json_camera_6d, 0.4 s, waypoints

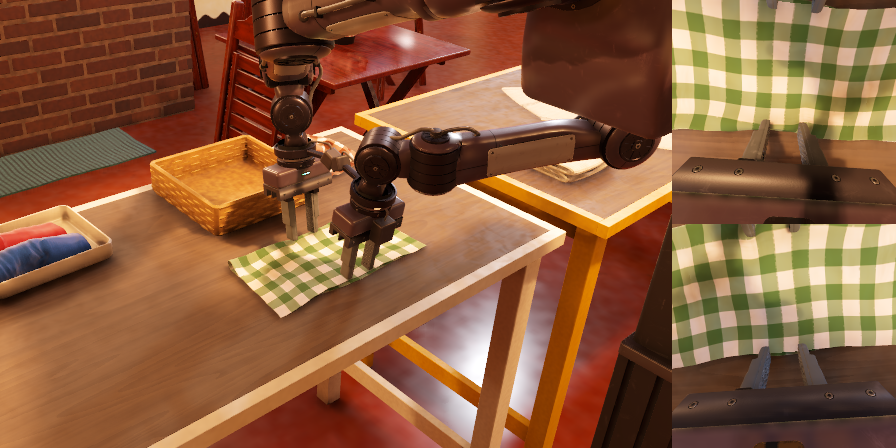R 35 66 1170, -14 79 60, 76 -30 58, 34. L -58 8 1262, 6 92 40, -76 30 -57, 34. Base. Camera 666, 4 -87 -50
{"right": {"position": [0.035, 0.066, 1.170], "rotation": [-0.634, -0.536, 0.558, 0.761, -0.299, 0.576], "gripper": 0.034}, "left": {"position": [-0.058, 0.008, 1.262], "rotation": [0.645, 0.265, -0.716, -0.761, 0.301, -0.574], "gripper": 0.034}, "base": [0.000, 0.000, 0.000]}

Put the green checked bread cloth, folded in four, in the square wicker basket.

{"right": {"position": [0.033, 0.077, 1.176], "rotation": [-0.637, -0.534, 0.556, 0.757, -0.294, 0.584], "gripper": 0.033}, "left": {"position": [-0.060, 0.018, 1.269], "rotation": [0.653, 0.265, -0.710, -0.755, 0.303, -0.581], "gripper": 0.034}, "base": [0.000, 0.000, 0.000]}
